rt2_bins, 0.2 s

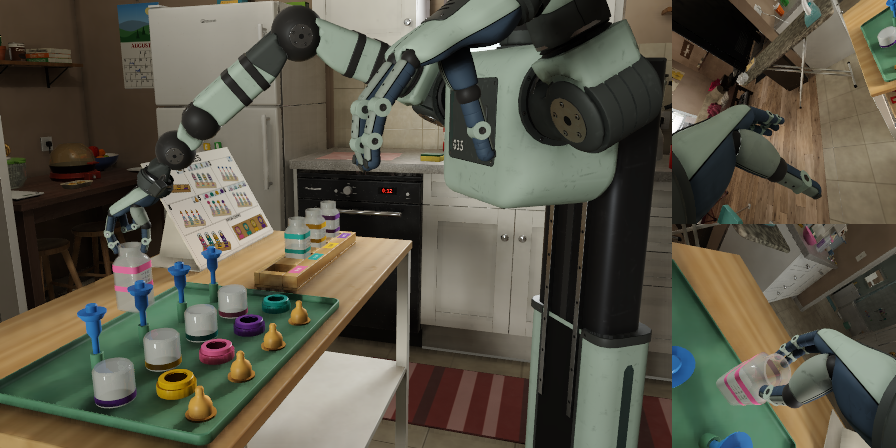R 660 -294 161, 0 0 -100, 93 -38 0, 36, tips 12 13 104, 21 62 106, 6 61 105, -8 34 51. L 387 409 395, 0 0 -100, -100 0 0, 81, tips 13 10 103, 18 -89 104, 3 -90 105, -11 -90 102. Base. Camera 571 820 442, -26 -94 -23, -96 27 -1

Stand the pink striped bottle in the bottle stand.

0 121 124 163 128 128 128 189 128 128 128 128 128 128 128 128 128 128 128 127 128 128 128 128 128 128 0 128 128 128 128 128 128 128 128 128 128 128 128 128 128 128
